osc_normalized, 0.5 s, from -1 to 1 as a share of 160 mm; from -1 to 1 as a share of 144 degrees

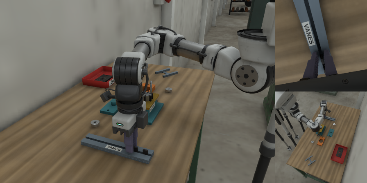R 533 219 909, 0 0 -100, -3 -100 0, 15. Base. Camera 321 667 1316, 35 -83 -43, -92 -38 -2

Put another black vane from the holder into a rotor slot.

[0.000, 0.000, 0.000, 0.000, 0.000, 0.000, 1.00, 0.000, 0.000, 0.000]
